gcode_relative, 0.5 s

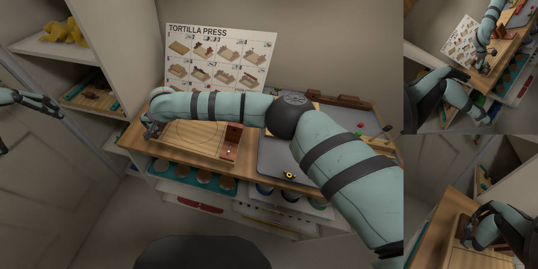R 504 184 40, 0 -1 -100, 62 78 -1, 10, tips 14 24 91, 15 55 91, 5 38 53. L 331 326 263, 0 0 -100, -87 50 0, 81, tips 13 10 103, 18 -89 104, 3 -90 105. Base. Camera 145 3 498, 61 1 -79, 1 -100 0

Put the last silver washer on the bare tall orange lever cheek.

T1 G91 G1 X-0.3 Y-0.9 Z13.2 A0.0 B0.0 C0.0 S14.7
T1 M100 (thumb) -0.6 -1.3 0.0
T1 M100 (index) -1.0 1.7 -0.1
T1 M100 (middle) 0.0 -0.8 7.7
